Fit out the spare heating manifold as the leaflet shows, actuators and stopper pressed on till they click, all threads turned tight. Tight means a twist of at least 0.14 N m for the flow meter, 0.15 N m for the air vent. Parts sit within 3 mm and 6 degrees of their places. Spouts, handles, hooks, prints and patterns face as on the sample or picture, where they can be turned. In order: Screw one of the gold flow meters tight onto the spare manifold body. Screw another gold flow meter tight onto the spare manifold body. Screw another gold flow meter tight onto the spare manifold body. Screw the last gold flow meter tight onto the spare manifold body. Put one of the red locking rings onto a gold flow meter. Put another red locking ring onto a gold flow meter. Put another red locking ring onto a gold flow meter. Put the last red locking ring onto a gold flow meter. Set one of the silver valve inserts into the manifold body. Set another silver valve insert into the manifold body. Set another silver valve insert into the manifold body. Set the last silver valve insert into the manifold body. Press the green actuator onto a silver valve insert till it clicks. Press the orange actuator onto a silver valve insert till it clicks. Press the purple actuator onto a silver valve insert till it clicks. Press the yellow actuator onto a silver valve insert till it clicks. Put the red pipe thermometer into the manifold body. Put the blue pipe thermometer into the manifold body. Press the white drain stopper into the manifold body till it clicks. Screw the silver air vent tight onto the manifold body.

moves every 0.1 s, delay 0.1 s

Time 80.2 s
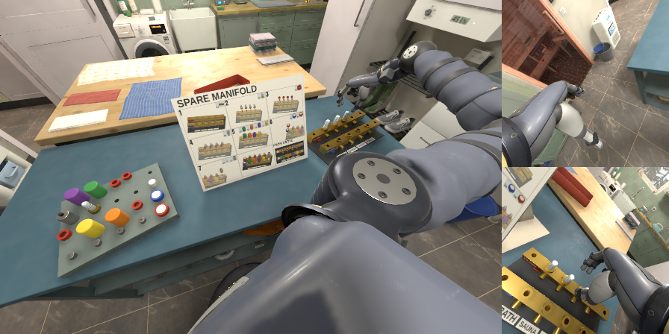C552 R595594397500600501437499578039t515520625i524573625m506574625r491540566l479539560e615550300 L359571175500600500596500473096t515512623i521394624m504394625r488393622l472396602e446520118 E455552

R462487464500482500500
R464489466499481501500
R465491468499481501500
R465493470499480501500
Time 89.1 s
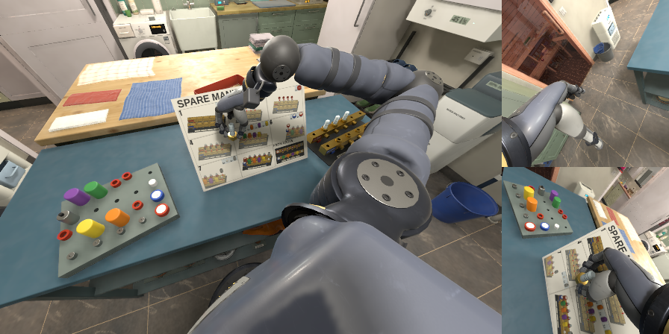C552 R490580343499600500407499537022t515529624i524567625m506566625r490543556l478541551e592550336 L359571175500600500596500473096t515512623i521394624m504394625r488393622l472396602e446520118 E455552

R550497521500513499500e532509459
R550498521500513499500e528508459
R550498521500513500500e523507460
R550499520500514500500e519507462
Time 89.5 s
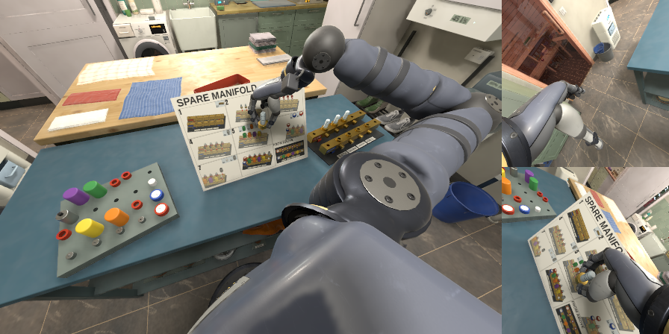C552 R512578352500600500415500553022t515529624i524567625m506566625r490543556l478541551e607552317 L359570175500600500596500473096t515512623i521394624m504394625r487393622l472396602e446520118 E455552

R551500519500514499500e516507464
R552500519500514499500e513506466
R551500519500514500500e510506469
R551501519500513500500e508505472
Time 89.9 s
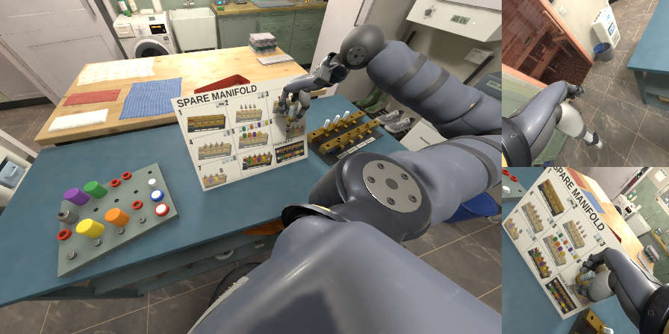C552 R535578360500600500428500570022t515529624i524567625m506566625r490543556l478541551e614556301 L359571175500600500596500473096t515512623i521394624m504394625r487393622l472396602e446520118 E455552

R551502520500513499500e506503477
R550503522500514499500e504501483
R548504525500515499500e502500490
R547505528500514499500e501499496
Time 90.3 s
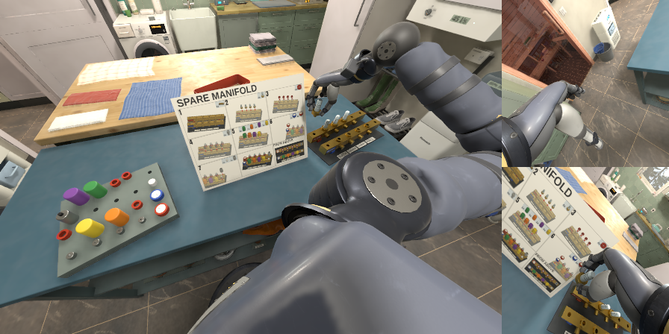C552 R554578368500600500442500581022t515529624i524567625m506566625r490543556l478541551e617557291 L359571175500600500596500473096t515512623i521394624m504394625r487393622l472396602e446520119 E455552

R545505530501514500500e500498500
R544507531501514500500e499499504
R543508532500514499500e499498507
R542510532500514499500e498496511
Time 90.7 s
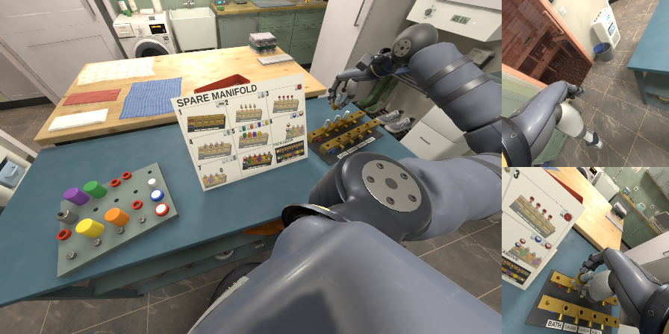C552 R577582382499600500463500593022t515529624i524567625m506566625r490543556l478541551e617557290 L359571175500600500596500473096t515512623i521394624m504394625r488393622l472396602e446520118 E455552

R541513532501513499500e497499513
R541515532501512500500e496501515
R540519532501512500500
R538522531501511499500
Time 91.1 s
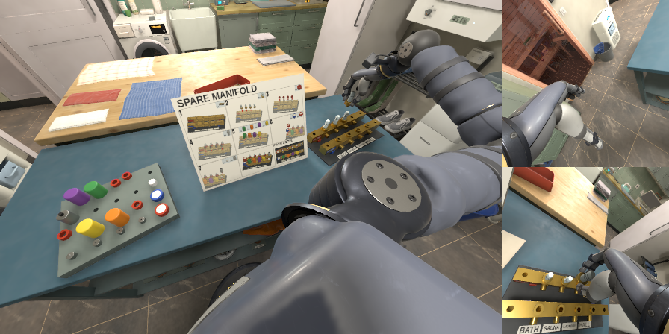C552 R595587395500600500482500598022t515529624i524567625m506566625r490543556l478541551e616556296 L359571175500600500596500473096t515512623i521394624m504394625r488393622l472396602e446520118 E455552

R534523529500510499500
R530524525500509499500
R523525521501507500500
R517524516501505500500
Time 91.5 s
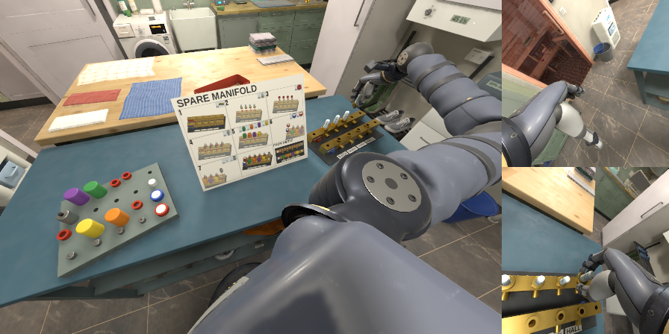C552 R611597407500600499497501600022t515529624i524567625m506566625r490543556l478541551e613556305 L359571175500600500596500473096t515512623i521394624m504394625r488393622l472396602e446520118 E455552

R511522510
R506519505501501499500
R501514502
R500509501
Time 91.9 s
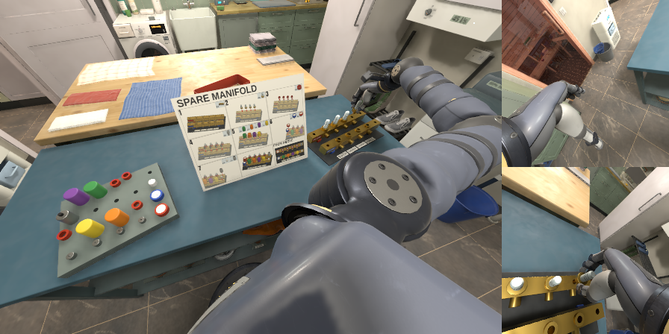C552 R616606412500600499502501600022t515529624i524567625m506566625r490543556l478541551e611557309 L359571175500600500596500473096t515512623i521394624m504394625r487393622l472396602e446520118 E455552

R499505500
hold
R500500500
hold
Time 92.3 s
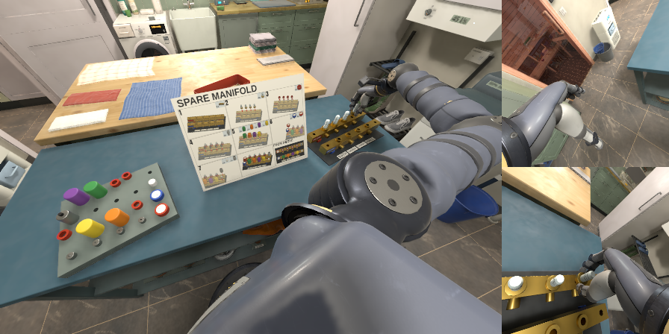C552 R616610412500600500502500600022t515529624i524567625m506566625r490543556l478541551e611557309 L359571175500600500596500473096t515512623i521394624m504394625r488393622l472396602e446520118 E455552

hold
R499500500
hold
Rt501514496i499492498m500492498
R500501499t502521493i499489497m499489496
R500502499t502522493
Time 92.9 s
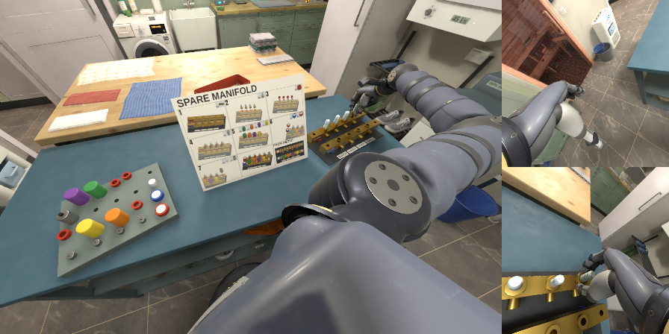C552 R616610413500600500502500600022t515529624i524566625m506566625r490543556l478541551e611557309 L359571175500600500596500473096t515512623i521394624m504394625r487393622l472396602e446520118 E455552

R500503499i499489497m500489496
R500505499
R500506499
R500506500
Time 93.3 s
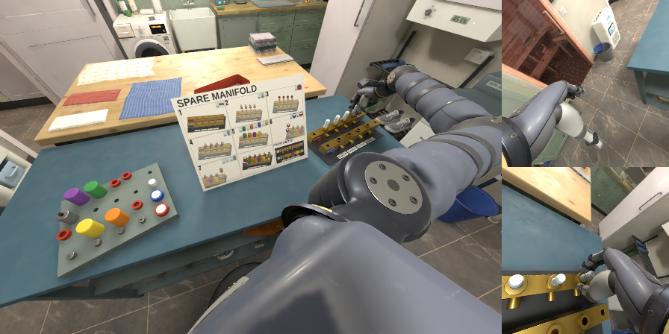C552 R616612412500600500502500600021t515530624i525566625m506565625r490543556l478541551e611558309 L359571175500600500596500473096t515512623i521394624m504394625r487393622l472396602e446520118 E455552

hold
R499501500
hold
hold
R501500501t502515496i498493498m499493497
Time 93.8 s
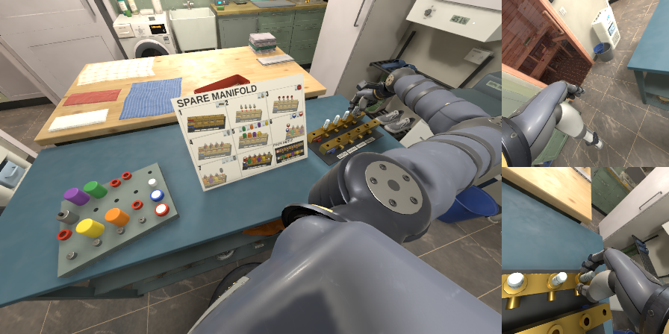C552 R617613412500600500502500600021t515530624i525565625m506565625r490543556l478541551e611558309 L359571175500600500596500473096t515512623i521394624m504394625r487393622l472396602e446520119 E455552

R504500504t500503499i500498499m500498499
R508500508t500499500i500501500m500501500
R510500511t499500499i500503500m500503500
R501500506
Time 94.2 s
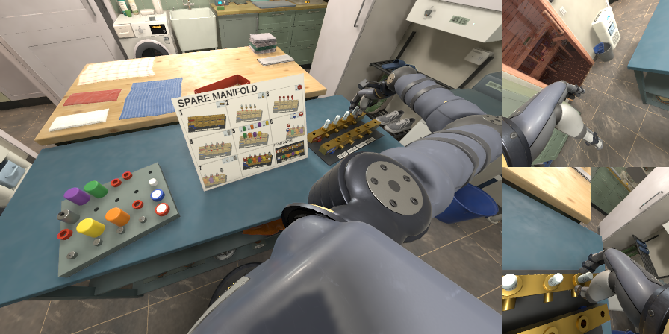C552 R619613414500600500502500600027t517523625i525565625m506565625r490543556l478541551e610558311 L359571175500600500596500473096t515512623i521394624m504394625r488393622l472396602e446520119 E455552

R491501500t497506499i500501500
R485500502t498508499i500499500e501501498
R483500505t501508499e498503503
R486500496t503509499e503502495
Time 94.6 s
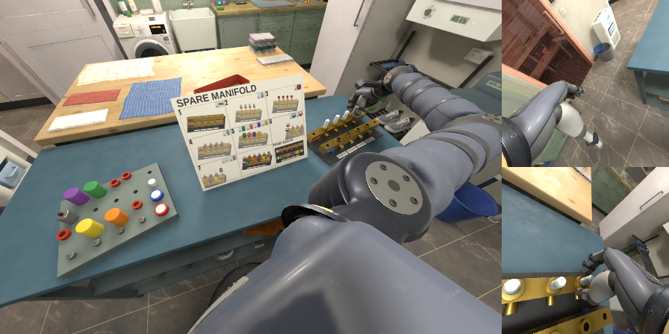C552 R615613415500600500502500600031t512521625i524567625m506567625r490543556l478541551e610558312 L358571175500600500596500473096t515512623i521394624m504394625r488393622l472396602e445520119 E455552

R493500486t504510498
R506501487t502504499r500499501l500500501
R516499496t500498500r500498504l500500502
R522500498m500495499r500498502
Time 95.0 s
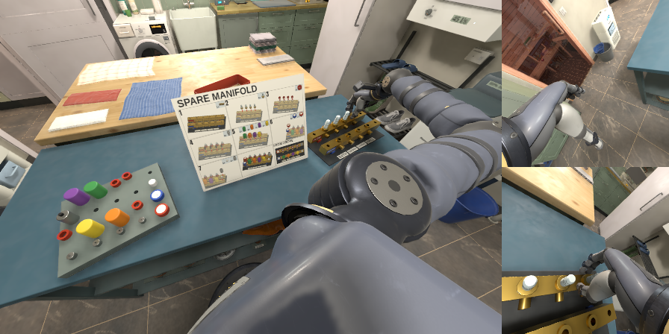C552 R613613411500600500502500600023t516531623i524566625m506571626r490543556l478541551e612559307 L359571175500600500596500473096t515512623i521394624m504394625r488393622l472396602e446520118 E455552

R521501498t500497501m500493499r500500502
R513501507m500494499l500499501
R503501516i498494500m500499500
R492500511i499496499m500501500
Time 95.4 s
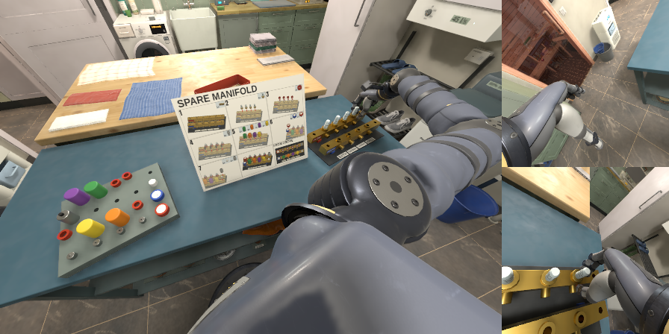C552 R620613413500600500502500600025t515527624i525568625m506565625r490542559l478541553e611559310 L358571175500600500596500473096t515512623i521394624m504394625r487393622l472396602e446520119 E455552

R485500501i500499500r500500502l501500502
R482500501i500501500m500501500
R481500505t504504499 L500500499
R484500497t505506499r500499501l500499501
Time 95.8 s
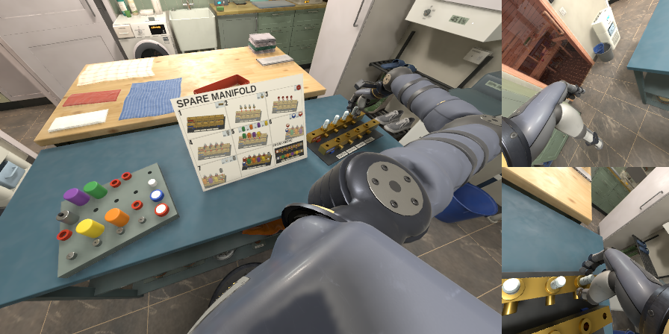C552 R616613414500600500502500600029t512522625i524566625m506567625r490542561l478540555e610558312 L358571175500600500596500473096t515512623i521394624m504394625r487393622l472396602e445520119 E455552

R492500486t504508499 L500500501
R506500487t501503500r500499501l500499501
R517501493t499500500 L500500499
R523502497
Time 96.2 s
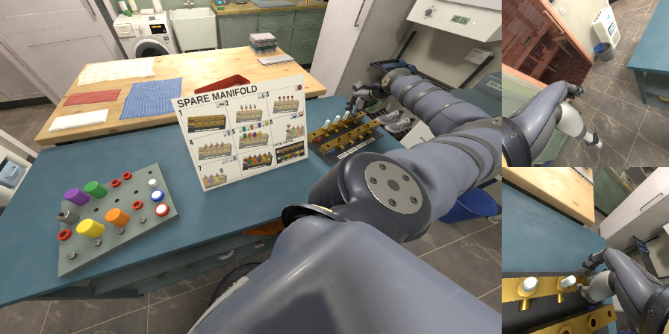C552 R613613411500600501502499600026t516528624i524567625m507571626r490541562l478539556e612558308 L359571175500600500596500473096t515512623i521394624m504394625r487393622l472396602e446520119 E455552

R522502498t499499500m499495499
R514502507m499495499
R505502515i499495499 L501500500
R492500511m501500500r500500501
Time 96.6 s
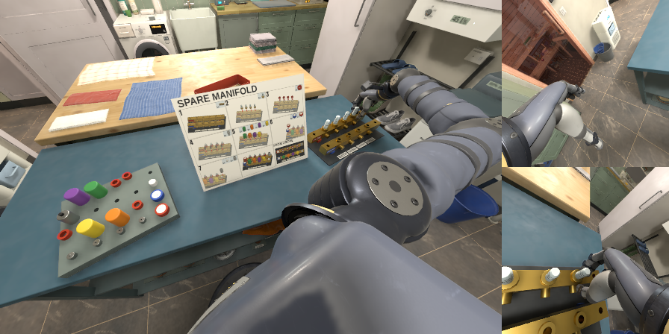C552 R620614413500600500502500600025t515527624i524568626m506566625r490541562l478539557e611559310 L358571175500600500596500473096t515512623i521394624m504394625r488393622l472396602e446520119 E455552

R485499501i500499500m500501500r500500502l501500501
R481500501m500501500
R480500504t505504500i500501500 L500500498
R484500497t506506500e503502494
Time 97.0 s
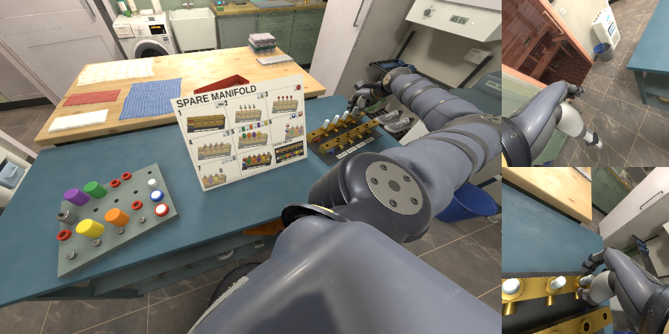C552 R615614415500600500502500600031t511521625i524566625m506567625r490541564l479539557e610558312 L358571175500600500596500473096t515512623i521394624m504394625r487393622l472396602e445520119 E455552

R492500486t506508499
R506501487t502503499
R517502493t499500500 L500500500
R523502496r500499500
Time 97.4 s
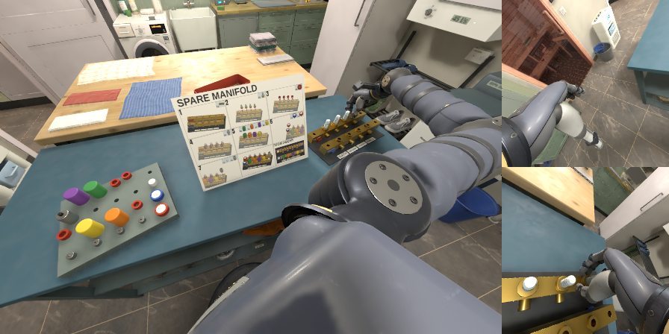C552 R613613411500600501502499600026t517528624i524567625m507570626r490541564l479539558e612558308 L359571175500600500596500473096t515512623i521394624m504394625r487393622l472396602e446520119 E455552

R522502496m500495499
R513502500t499499500m500495499 L501499500
R505502503i499495500m500498500
R500501504i499494499m500501500
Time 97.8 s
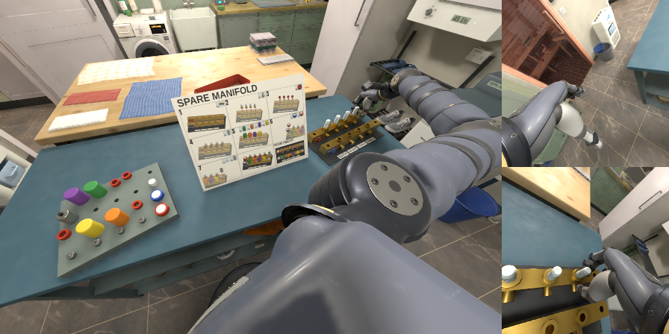C552 R620613411500600500502500600027t515527624i525570626m506566625r490540564l479539558e611559308 L359571175500600500596500473096t515512623i521394624m504394625r488393622l472396602e446520118 E455552

Ri499494499m500501500
R500500501
hold
hold
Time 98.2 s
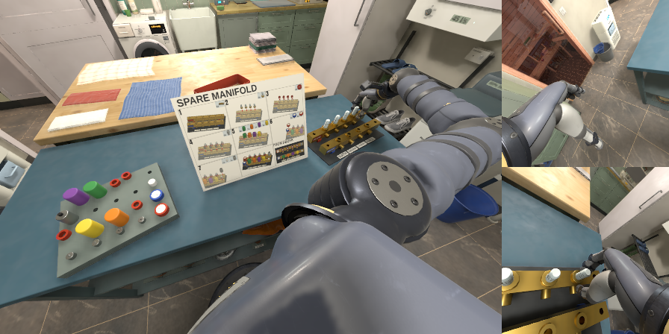C552 R620613412500600500502500600025t515526624i524567625m506567625r490540564l479539558e611559310 L359571175500600500596500473096t515512623i521394624m504394625r487393622l472396602e446520118 E455552

R501500506
R500500511
R493500506i499500500l500500501
R486500499i500502500
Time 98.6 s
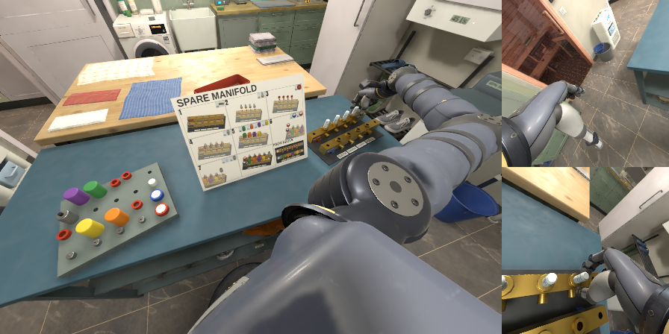C552 R620613415500600500502500600027t514523625i523564625m506567625r490540564l479539558e609558313 L359571175500600500596500473096t515512623i521394624m504394625r488393622l472396602e446520119 E455552

R483500501t503504500
R481500505t505505500 L500500499
R484500496t506507499
R491501486t505510499
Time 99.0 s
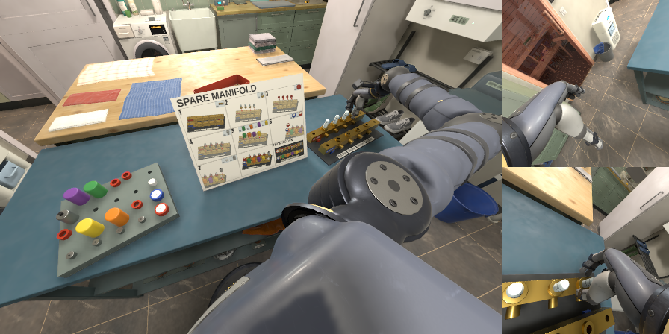C552 R613613415500600500502500600030t513522625i523566625m506567625r490540564l479539558e609558312 L359571175500600500596500473096t515512623i521394624m504394625r487393622l472396602e446520119 E455552

R506501487t502504499r500500501
R516502494t499500500 L500500500
R522502497t498498500
R521502498m499495499
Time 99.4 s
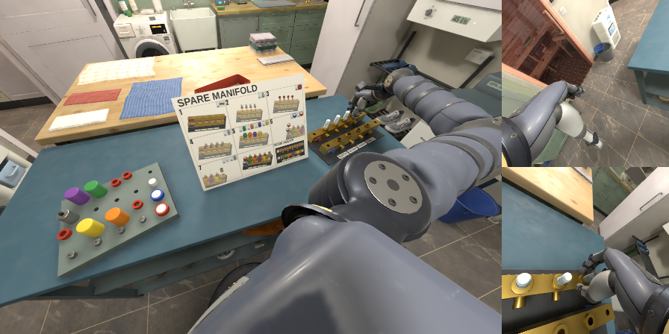C552 R615613412500600501502499600025t517529624i524566625m507571626r490540565l479539558e612558308 L359571175500600500596500473096t515512623i521394624m504394625r487393622l472396602e446520119 E455552

R514502506i500498500m499495499
R505501514i499496500m500499500
R492500511
R484500501
